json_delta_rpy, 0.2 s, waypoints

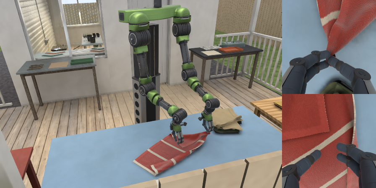R 467 -210 877, 22 -2 -97, 94 -27 22, 31, tips 0 -25 146, 12 24 147, -12 23 146. L 546 47 882, 29 -11 -95, -93 22 -31, 0, tips 0 6 142, 12 -6 144, -12 -6 144. Base. Camera 1219 -1121 1857, -70 55 -45, 63 77 -4

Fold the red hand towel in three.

{"right": {"position": {"x": 0.0, "y": 2.6, "z": -0.8}, "grip": 0.23, "thumb": {"thumb_x": 0.0, "thumb_y": 1.0, "thumb_z": 0.0}, "index": {"index_x": 0.0, "index_y": -0.6, "index_z": -0.5}, "middle": {"middle_x": 0.0, "middle_y": 0.4, "middle_z": 0.2}}, "left": {"position": {"x": 0.1, "y": 0.1, "z": 0.1}, "thumb": {"thumb_x": 0.0, "thumb_y": -17.8, "thumb_z": -10.0}, "index": {"index_x": 0.0, "index_y": 13.5, "index_z": -7.1}, "middle": {"middle_x": 0.0, "middle_y": 14.8, "middle_z": -7.0}}, "base": {"forward": 0.0, "left": 0.1, "turn_left": 0.0}}
